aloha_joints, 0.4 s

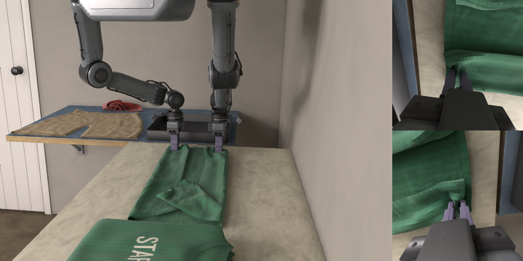R joints 16 -5 -26 54 -7 -70 -77, 453 -56 17, 1 -1 -100, 94 34 0, 15. L joints 3 6 -24 73 -22 -72 -25, 385 120 17, 0 0 -100, -94 -34 0, 16. Torso joints 653. Base. Camera -979 -720 546, 85 46 -27, 48 -88 0
[0.053, 0.100, -0.419, 1.274, -0.389, -1.260, -0.436, 0.17, 0.274, -0.085, -0.460, 0.936, -0.114, -1.214, -1.348, 0.16, 0.653, 0.000, 0.000, 0.000]

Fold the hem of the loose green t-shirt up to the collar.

[0.038, 0.103, -0.427, 1.283, -0.386, -1.256, -0.431, 0.08, 0.255, -0.076, -0.464, 0.959, -0.115, -1.222, -1.345, 0.08, 0.652, 0.000, 0.000, 0.000]
